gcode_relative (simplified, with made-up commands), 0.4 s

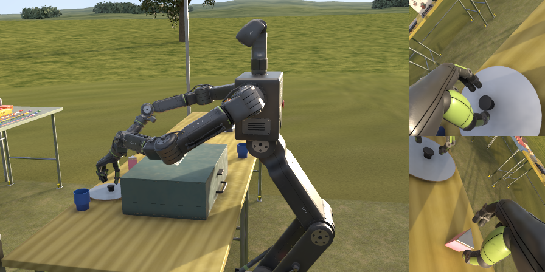R 663 -167 100, 0 0 -100, 70 72 1, 54, tips 15 12 124, 24 81 126, 6 81 125, -10 40 66, -21 40 59. L 644 119 59, 0 -1 -100, -97 24 0, 46, tips 15 -17 124, 24 -77 125, 7 -78 125, -10 -41 66, -21 -40 59. Base. Camera -135 1668 668, 22 -94 -24, -97 -22 -2

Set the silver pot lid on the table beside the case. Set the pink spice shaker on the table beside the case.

T1 G91 G1 X-0.9 Y0.2 Z-27.5 A-0.5 B0.1 C0.0 S33.6
T1 M100 (thumb) -0.1 12.0 -0.1
T1 M100 (index) 0.0 -11.9 0.0
T1 M100 (middle) 0.1 -11.3 0.0
T2 G91 G1 X0.1 Y0.7 Z-24.3 A0.5 B0.0 C-0.5 S25.0
T2 M100 (thumb) -0.1 -13.1 0.0
T2 M100 (index) 0.0 12.0 0.0
T2 M100 (middle) 0.0 11.0 0.0
